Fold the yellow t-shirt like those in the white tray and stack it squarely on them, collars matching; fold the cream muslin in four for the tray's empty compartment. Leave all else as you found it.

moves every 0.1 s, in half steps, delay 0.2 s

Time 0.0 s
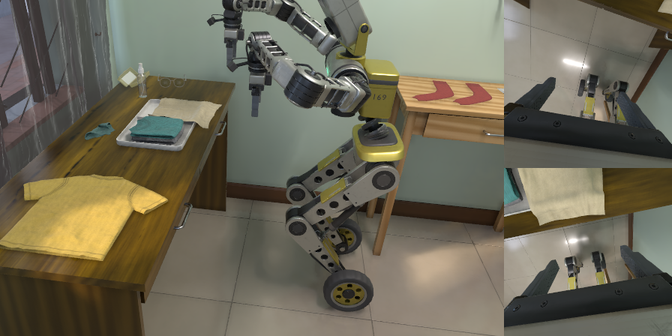C531 R486629662500600500508500600110e536586712 L511642580500600500508500600110e539598515

hold
E510501
E535503
E569505
E601507
E619509
E619509
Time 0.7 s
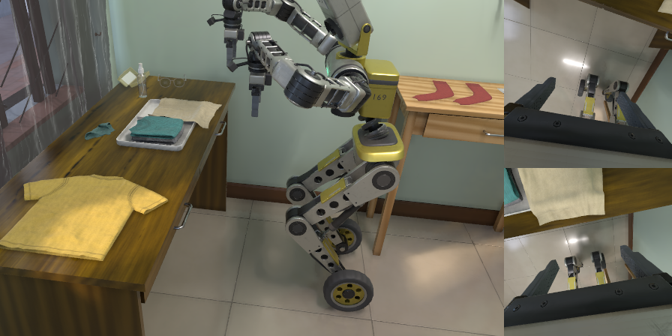C531 R486629662500600500508500600110e536586712 L511642580500600500508500600110e539598515

E601508
E567505
hold
hold
hold
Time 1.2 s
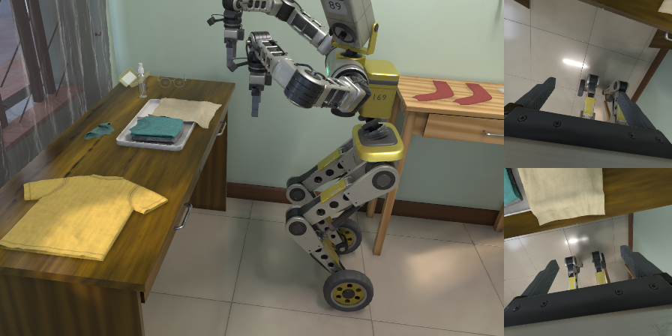C531 R486629661500600500508500600110e536586712 L511642580500600500508500600110e539598515

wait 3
E499500
E487506
E461517
E427532
E395546
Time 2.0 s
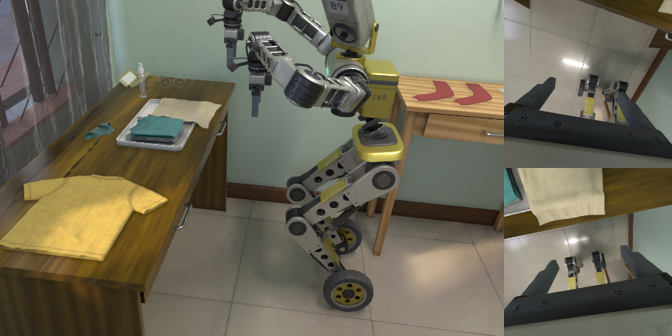C531 R486629661500600500508500600110e536586712 L511642580500600500508500600110e539598515

E372556
E362560
E368558
E388549
E420535
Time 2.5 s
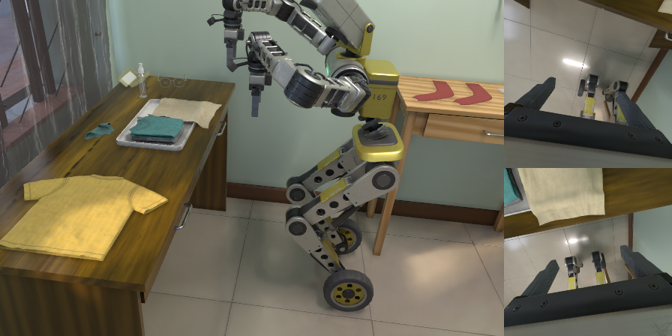C531 R486629661500600500508500600110e536586712 L511642580500600500508500600110e539598515

hold
hold
hold
hold
hold
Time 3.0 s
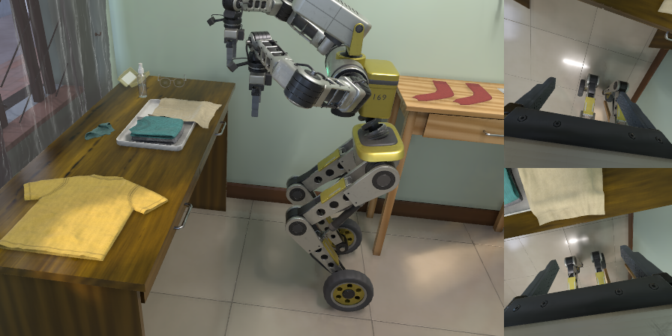C531 R486629662500600500508500600110e536586712 L511642580500600500508500600110e539598515

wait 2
B500500502
B500500507
B500500515
B500500524
R500500498 B500500533
L500500498 B500500541
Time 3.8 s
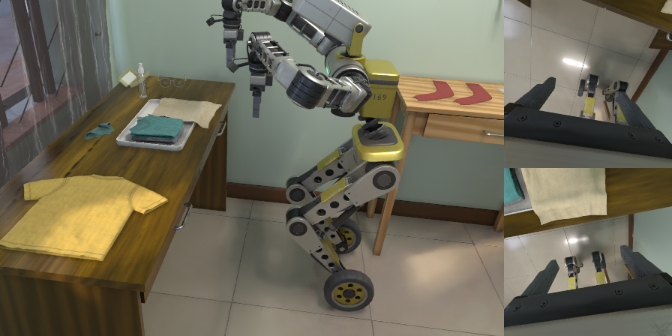C531 R485629659500600500506500600110e534586710 L511642578500600500506500600110e541598513

B500500549
B500500556
R500500498 B500500562
L502500500 B500500568
B500500573
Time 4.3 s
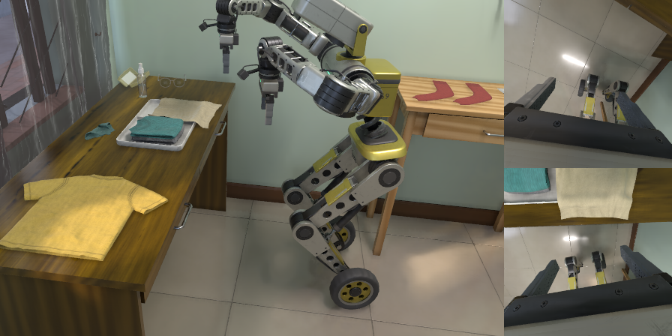C531 R481629640500600500490500600110e521586698 L520642564500600500490500599110e560598505

B500500577
L501500498 B500500580
B500500582
B500500584
B500500584
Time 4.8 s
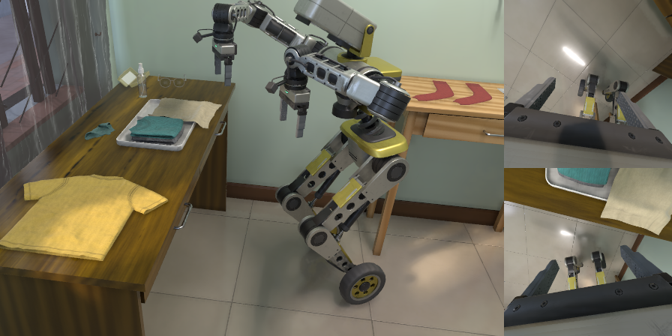C531 R482629603500600500461500592110e501586668 L542642542500600500461500592110e601598498

B500500584
B500500582
B500500580
B500500576
B500500572
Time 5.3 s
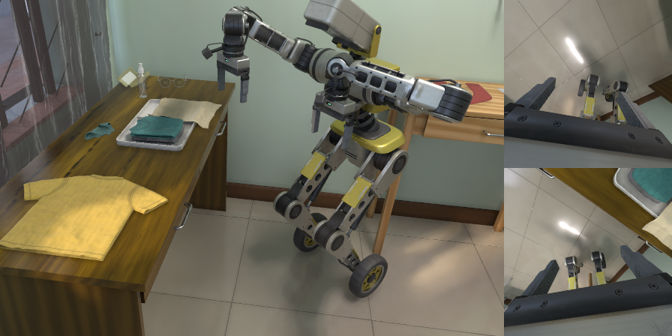C531 R492629570500600500437500578110e493586641 L566642529500600500437500577110e632598502

B500500567
B500500561
L498500501 B500500554
B500500547
B500500540
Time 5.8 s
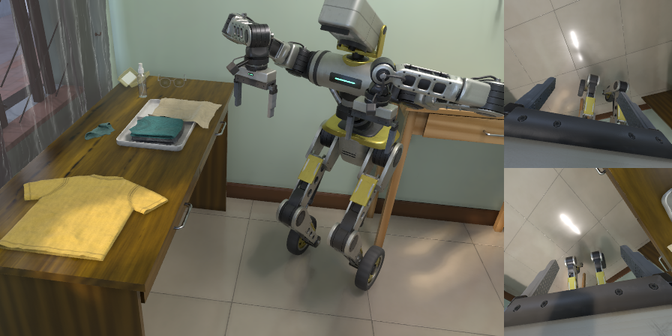C531 R511629542500600500418499557110e493586609 L594642523500600500418500557110e667598516

R498500501 B500500532
B500500524
B500500515
R498500501 L497500499
B504500500
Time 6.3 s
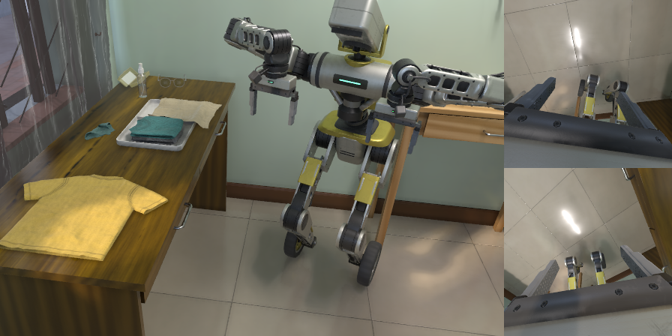C531 R522629532500600500411500546110e495586597 L606642523500600500411500546110e678598524

B510500499
B518500500
B526500501
B534500500
B540500500
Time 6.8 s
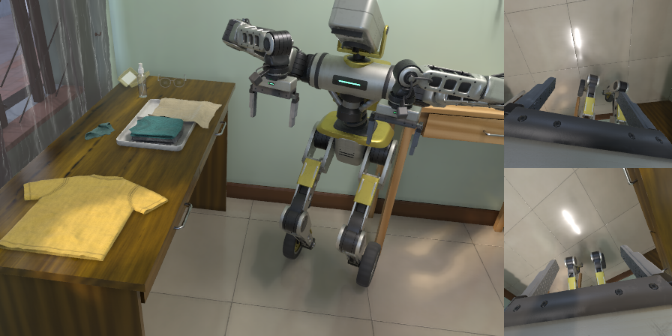C531 R520628528500600500411500546110e493586594 L605642519500600500411500546110e676598520

B546500500
B552500500
B558500500
B562500500
B566500500
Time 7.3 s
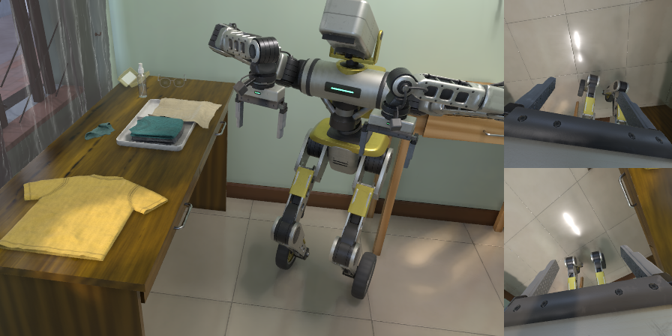C531 R510628508500600500411500546110e483586574 L595642500500600500411500546110e666598501

B568500500
B571500500
B573500500
B574500500
B573500500
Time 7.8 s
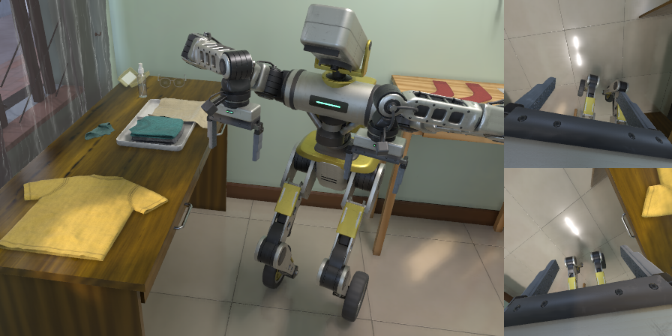C531 R492628473500600500411500546110e463586535 L577642465500600500411500546110e646598462

B572500500
B570500500
B568500501
B565500501
B561500500
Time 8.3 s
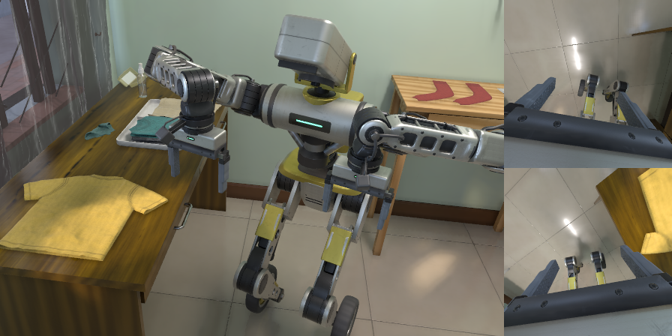C531 R476629442500600500411500546110e449586508 L561642433500600500411500546110e632598435

B556500500
B551500500
B545500500
B539500500
B532500500
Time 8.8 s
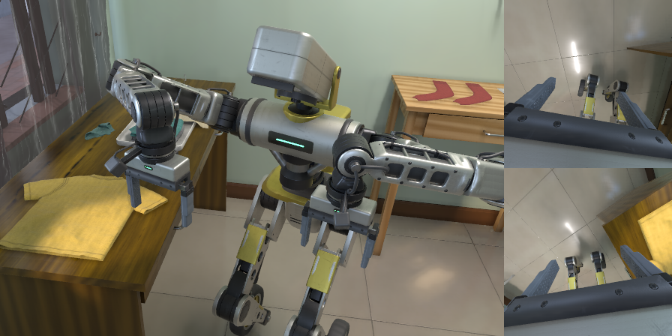C531 R461629412500600500411500546110e433586475 L545642403500600500411500546110e616598402

B525500500
B517500500
B509500500
B503500498
B500500493
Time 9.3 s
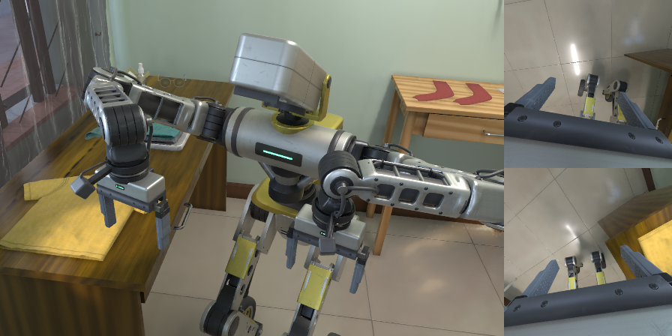C531 R454629399500600500411500546110e427586465 L539642390500600500411500546110e610598392

B499500485
B500500477
R498500501 B500500468
B501500460
L498500501 B500500453
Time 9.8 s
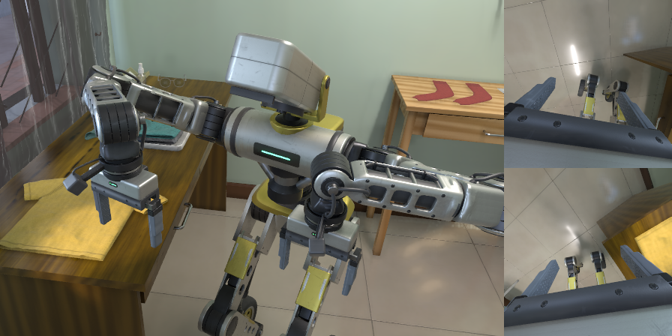C531 R450629404500600500414500550110e426586472 L534642390500600500413500550110e604598387

B500500447
B500500440
R500500503 B500500434
B500500429
L499500501 B500500425
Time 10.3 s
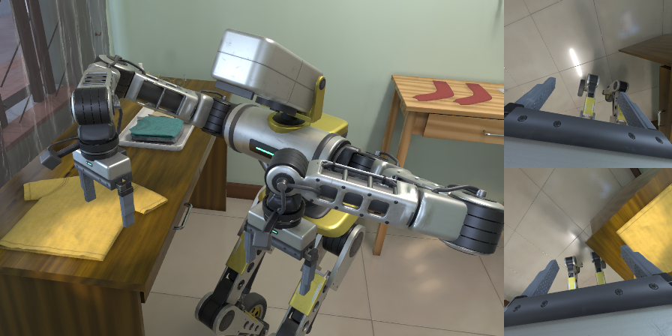C531 R436629419500600500423500564110e424586489 L517642392500600500423500564110e586598378

B500500421
B500500418
B500500417
B500500416
B500500415
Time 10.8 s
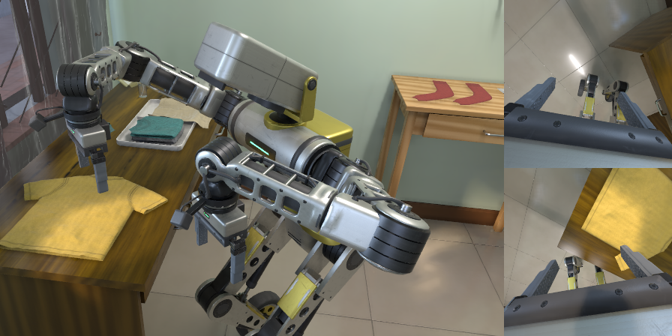C531 R419629453500600500447500585110e430586527 L487642402500600500447500585110e545598367

B500500416
B500500418
B500500420
B500500423
B500500428
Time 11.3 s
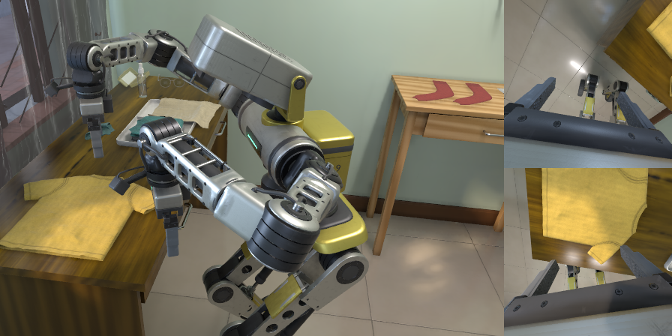C531 R412629490500600500475500597110e445586557 L462642421500600500475500597110e506598369

B500500433
B500500438
B500500444
B500500450
L500500498 B500500458
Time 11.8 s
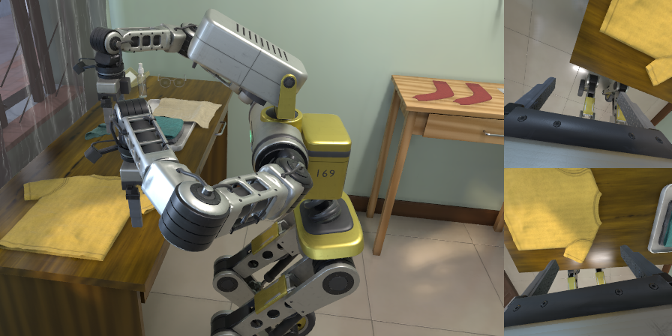C531 R416629521500600500500500600110e464586576 L446642442500600500500500600110e477598380

R500500498 B500500466
B500500474
B500500481
B500500490
R498500498 L502500498
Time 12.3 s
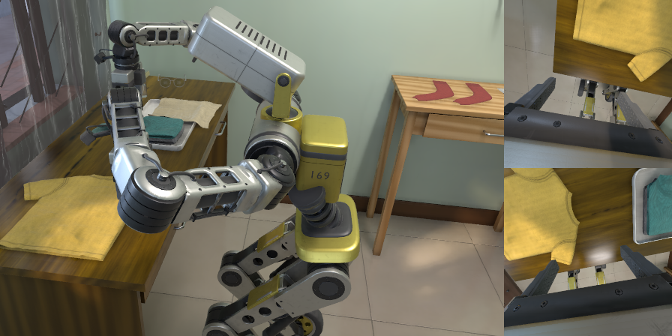C531 R421629535500600500513500599110e473586583 L441642453500600500513500599110e466598386

hold
hold
hold
R506514489500514500460 L493510497500514500460
R511528476500526500460 L487522494500526500460
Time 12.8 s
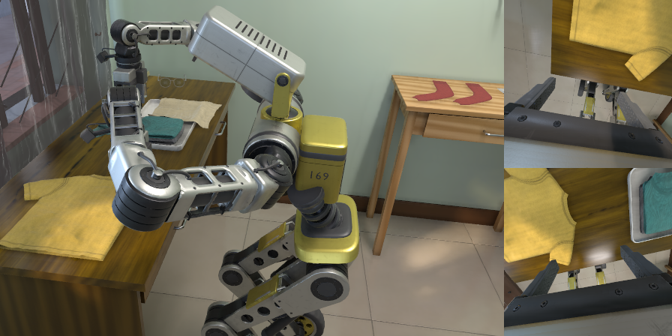C531 R421629537500600500515500599110e475586584 L440642454500600500514500599110e464598387

R512536472500532500460 L483526492500532500460
R514536472500532500474 L481526493500532500464
R514536472500532500500 L483526492500532500500
R514534472500532500500 L483526492500532500500
R514534474500532500500 L483524492500532500500
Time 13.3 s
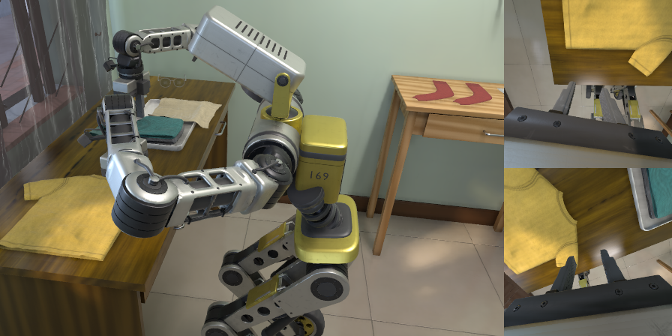C531 R424636531500600501538500592044e473587583 L436647453500600500538500593035e463602386

R514534474498532500500 L483524492500532500500
R512534472498532500500 L483524492500532500500
R512534472500532500500e494496485 L483526492500532500500
R512534472500532498500 L483526492500532502500
R514534472500532500500 L485526492500532500500
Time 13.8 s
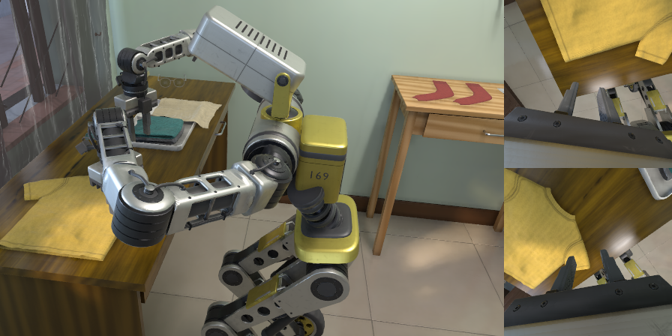C531 R427644524500600500561500579044e472588581 L432653451501600500561500579035e463606386

R514536472500532500500 L483524492500530500500e500506498
R514534474500532500500 L483524492500530500500e500506498
R514534474500532500500 L483524492500532502500e498510500
R512534472498532500500 L483526492500532500500e498508500
R512534472498532500500 L483526492500532500500e498508500
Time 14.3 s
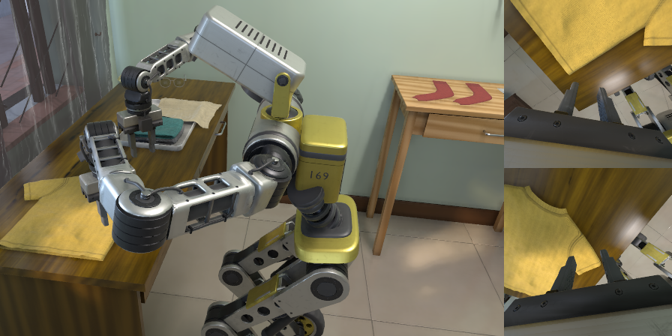C531 R431654517500600501582500558044e469588577 L428660449500600500581500558035e462608386

R512534474500532500500 L483524492500532500500
R514534472500532500500 L485524494500532500500
R514536472500532500500 L483524492500532500500
R514534472500530500500 L483526492500532502500
R512534474500532500500 L483526492500532502500
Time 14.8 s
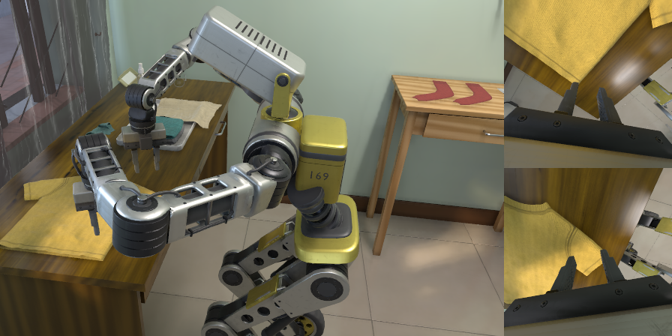C531 R434663510500600500595500531044e467589571 L423667447500600500595499532035e462611386

R514534474500532500500 L483526492500532500500
R514534472500532500500 L483524492500532500500
R512534472500532500500e491502467 L483524492500532500500
R512532474500530500500e491504469 L485522494500530500500
R508520483498518500500e495500482 L492516497500518500500
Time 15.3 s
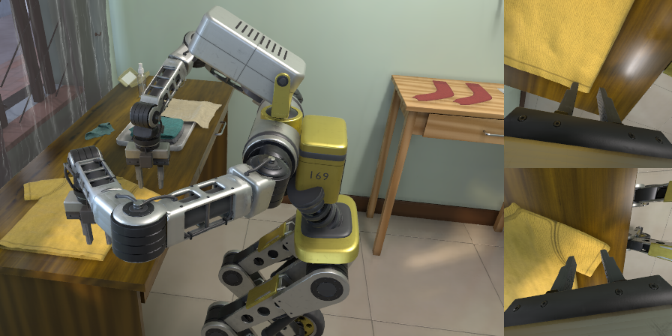C531 R438672502500600500600500502044e464590564 L419674445500600500600500502035e461614386

hold
hold
R500500500500500500500 L500500500
hold
hold
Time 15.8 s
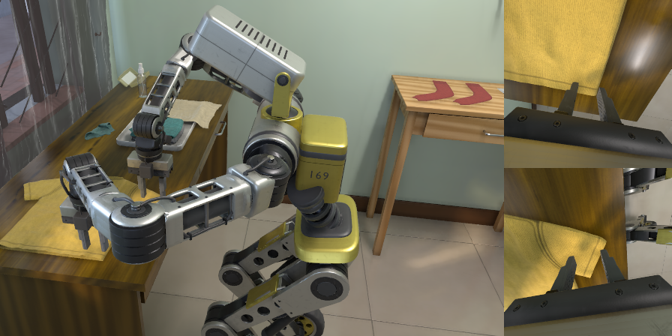C531 R440677499500600500599500488044e463591560 L417677444500600500599500488035e460615387

R498504502 L500504500
R496508501 L500508500
R496510501 L500512500
R496512501 L500512500
R496512501 L500512500
R496512501 L500510500
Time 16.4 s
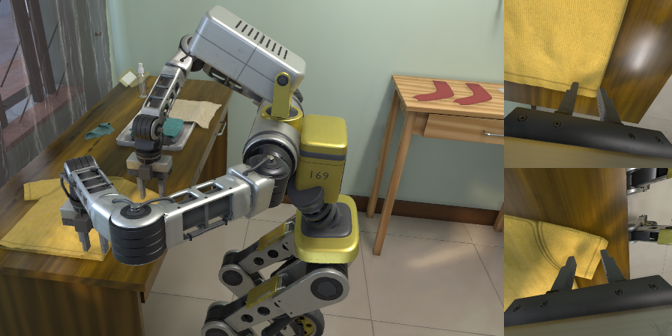C531 R439678499500600500599500488044e462591560 L417679444500600500599500489035e460616387

R498510500 L500510500
R500510500 L500510500
R500512500 L500512500
R500512500 L500512500
R500512500 L500514500
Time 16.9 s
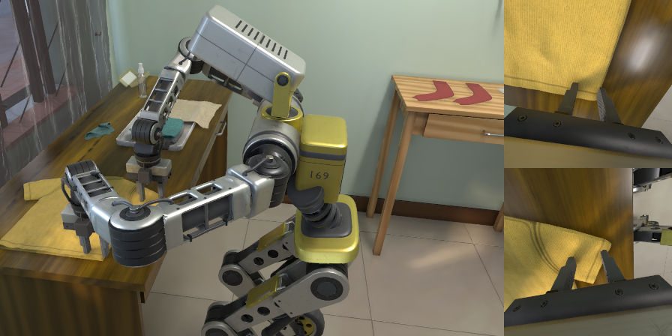C531 R438682499500600500599500488044e461593559 L417682444500600500599500489034e460617387

R500500500 L500500500
hold
hold
hold
hold
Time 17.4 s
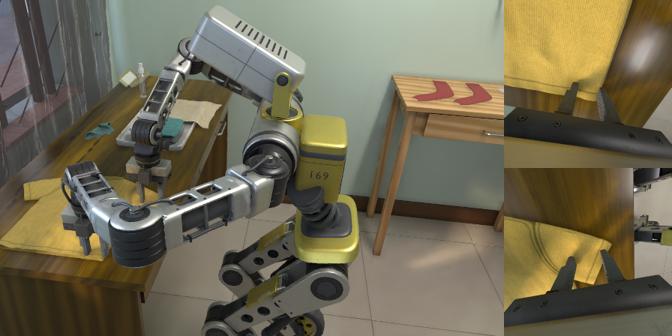C531 R438682499500600500599500488044e461594559 L417682444500600500599500489034e460617387

hold
R500502500 L500502500
R500504500 L500504500
R500506500 L500506500
hold
R500506500
L500508500
hold
hold
L502506500
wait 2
R500506500500500500492 L500506500500502498492
hold
R500506500500500500492
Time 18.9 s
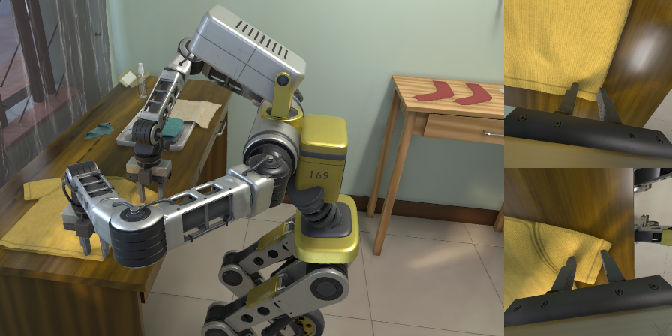C531 R438682499500600500599500488044e461594559 L417682444499600500599501489035e460618387

L502508500500500498492
R500508500500500500492
L502506500500500498492
R498506500502500500492
L502508498500500500496
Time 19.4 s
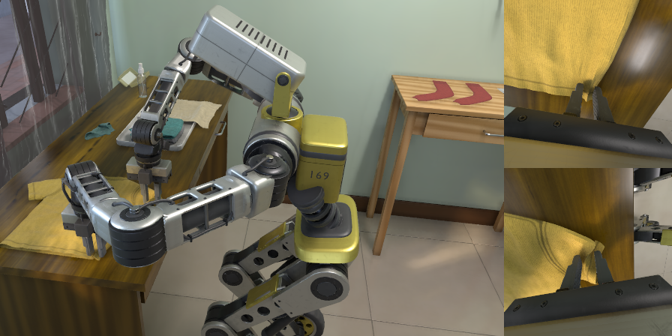C531 R439682499500600499599500488024e461594559 L416682444499600500599501488019e460618387

R500506500500500500493
L502506498500498498497
R500506502500500500497
L500506498500500498500
R500506502500500500497
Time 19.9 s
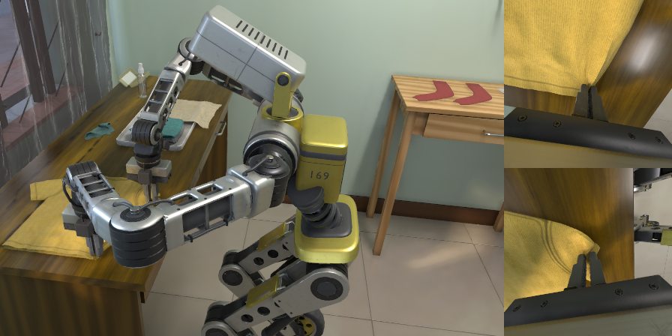C531 R438682499500600500599500488004e461594559 L417682444499600500599501489004e460618387

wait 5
R500508500
hold
R500506502
hold
hold
L502504498
hold
hold
L500506500
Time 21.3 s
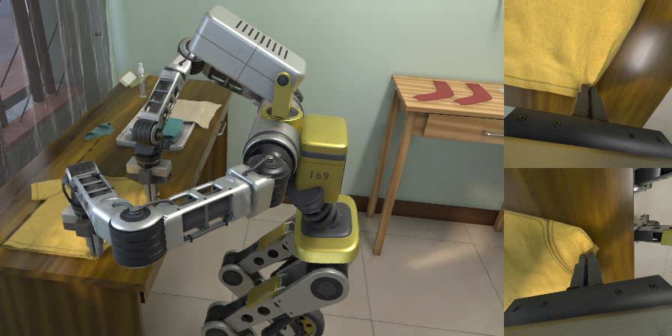C531 R439682499500600499599500488003e461594559 L417682444500600500599500488004e460618387

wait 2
R502500502 L504498497
R508496501502500498500 L508494497
R516496500 L516494496
R522496497 L522496497
R524498496 L526498496
R524500498 L526500496
